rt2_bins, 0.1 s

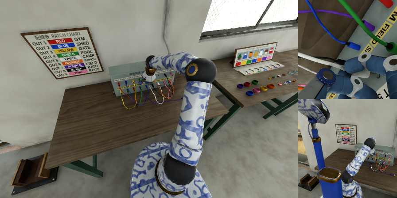R 649 -58 138, 36 -1 -93, 93 2 36, 14, tips 0 28 103, 8 0 130, -8 0 130. Base. Camera 15 128 705, 63 -19 -75, -29 -96 0

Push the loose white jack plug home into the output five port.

0 130 128 127 128 128 128 254 128 128 128 128 128 128 128 128 128 128 128 128
